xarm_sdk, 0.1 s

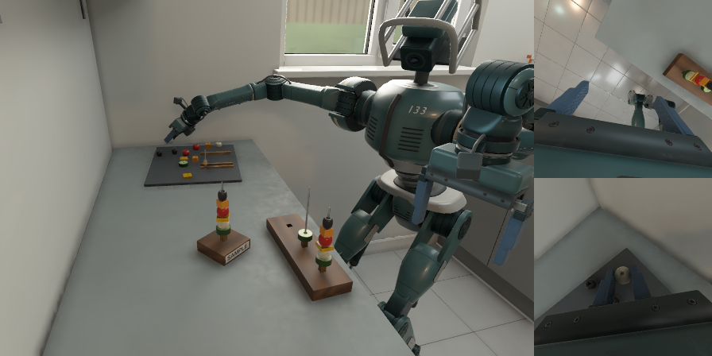R 514 -731 62, 40 -59 -70, -83 -56 0, 26. L 512 381 232, 0 0 -100, 0 -100 0, 110. Base. Camera 989 547 508, -55 -72 -42, -80 59 3
right.set_servo_cartesian([514.5, -731.2, 62.0, -180.0, -45.4, -55.8])
right.set_gripper_position(200)
left.set_servo_cartesian([512.4, 380.6, 231.9, -180.0, -0.1, 0.0])
left.set_gripper_position(850)
base.move(0.0, 0.0, 0.0)

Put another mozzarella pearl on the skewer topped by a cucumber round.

right.set_servo_cartesian([512.0, -698.8, 108.9, -180.0, -45.4, -51.4])
right.set_gripper_position(187)
left.set_servo_cartesian([512.4, 380.7, 232.3, -180.0, -0.1, 0.0])
base.move(-0.1, 0.0, 0.0)
